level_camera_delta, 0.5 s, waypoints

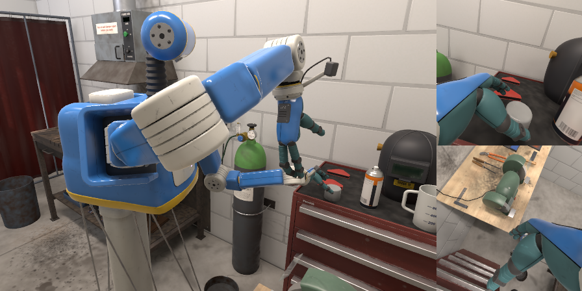R 208 220 582, 62 73 29, -54 66 -52, 96, tips 15 -12 123, 21 106 124, 4 106 125. L 476 546 1058, 83 55 -5, -14 14 -98, 92, tips 16 7 124, 21 -101 125, 4 -101 125. Base. Camera 613, 0 33 94, 100 0 0

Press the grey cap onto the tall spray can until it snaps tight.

R499499500 L522514499500500500499t500500500i500500500m500500500 B500500500
